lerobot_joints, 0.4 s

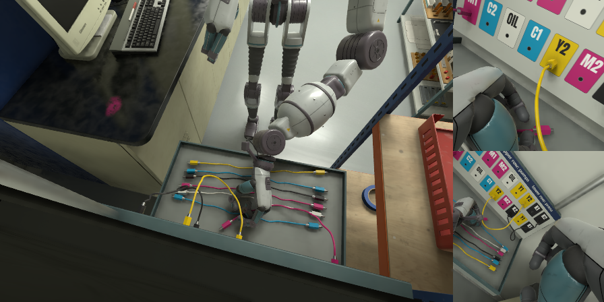R joints 96 49 -89 139 45 -108 82, 520 -170 1135, 4 -31 -95, 99 -9 7, 17, tips 24 32 133, 26 84 135, 8 54 92. L joints 47 11 -55 67 -19 -38 131, 872 -76 821, 53 -64 -56, -78 -63 -2, 6, tips 24 -39 133, 27 -77 136, 9 -54 93. Torso joints 555. Base. Camera 1015 -30 1539, -45 -14 -88, -15 99 -7
{"right_j1.pos": 95.6, "right_j2.pos": 49.5, "right_j3.pos": -89.0, "right_j4.pos": 138.9, "right_j5.pos": 44.6, "right_j6.pos": -107.7, "right_j7.pos": 82.1, "right_grip.pos": 14, "right_thumb_x.pos": 24.1, "right_thumb_y.pos": 31.9, "right_thumb_z.pos": 133.4, "right_index_x.pos": 25.7, "right_index_y.pos": 84.0, "right_index_z.pos": 135.3, "right_middle_x.pos": 8.1, "right_middle_y.pos": 54.4, "right_middle_z.pos": 92.4, "left_j1.pos": 47.1, "left_j2.pos": 11.3, "left_j3.pos": -55.0, "left_j4.pos": 67.1, "left_j5.pos": -19.0, "left_j6.pos": -37.6, "left_j7.pos": 131.4, "left_grip.pos": 5, "left_thumb_x.pos": 23.9, "left_thumb_y.pos": -39.4, "left_thumb_z.pos": 133.3, "left_index_x.pos": 26.6, "left_index_y.pos": -76.8, "left_index_z.pos": 135.6, "left_middle_x.pos": 8.6, "left_middle_y.pos": -54.4, "left_middle_z.pos": 93.2, "t1.pos": 554.7, "forward.pos": 0.0, "left.pos": 0.0, "turn_left.pos": 0.0}

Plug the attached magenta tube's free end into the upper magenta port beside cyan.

{"right_j1.pos": 95.6, "right_j2.pos": 49.5, "right_j3.pos": -89.0, "right_j4.pos": 138.8, "right_j5.pos": 44.5, "right_j6.pos": -107.6, "right_j7.pos": 82.1, "right_grip.pos": 15, "right_thumb_x.pos": 24.2, "right_thumb_y.pos": 32.0, "right_thumb_z.pos": 133.4, "right_index_x.pos": 25.6, "right_index_y.pos": 83.9, "right_index_z.pos": 135.3, "right_middle_x.pos": 8.0, "right_middle_y.pos": 54.4, "right_middle_z.pos": 92.5, "left_j1.pos": 50.4, "left_j2.pos": 10.2, "left_j3.pos": -57.4, "left_j4.pos": 64.5, "left_j5.pos": -12.0, "left_j6.pos": -42.4, "left_j7.pos": 124.9, "left_grip.pos": 5, "left_thumb_x.pos": 23.5, "left_thumb_y.pos": -38.6, "left_thumb_z.pos": 132.9, "left_index_x.pos": 26.6, "left_index_y.pos": -77.0, "left_index_z.pos": 135.7, "left_middle_x.pos": 8.6, "left_middle_y.pos": -54.6, "left_middle_z.pos": 93.7, "t1.pos": 554.8, "forward.pos": 0.1, "left.pos": 0.0, "turn_left.pos": 0.0}
